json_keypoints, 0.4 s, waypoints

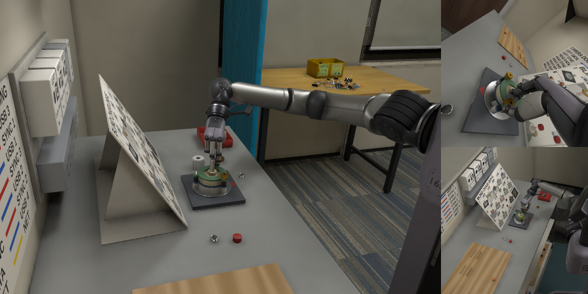R 368 -479 74, 9 10 -99, 69 72 13, 11, tips 14 27 104, 20 50 106, 6 51 105, -8 35 48. Base. Camera 872 263 546, -51 -74 -43, -83 56 4
{"arm": {"points": [357.7, -490.7, 193.1, 358.0, -490.0, 72.2, 379.0, -468.1, 76.2], "thumb": [13.9, 27.0, 104.3], "index": [20.2, 49.6, 105.5], "middle": [5.6, 50.8, 105.0], "ring": [-8.2, 35.1, 47.8]}, "base": [0.0, 0.0, 0.000]}

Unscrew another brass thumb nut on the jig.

{"arm": {"points": [370.1, -495.2, 193.6, 369.8, -490.1, 73.3, 369.4, -470.2, 75.8], "thumb": [14.8, 46.5, 96.9], "index": [18.3, 39.4, 101.7], "middle": [4.5, 40.6, 100.8], "ring": [-8.2, 35.8, 47.1]}}
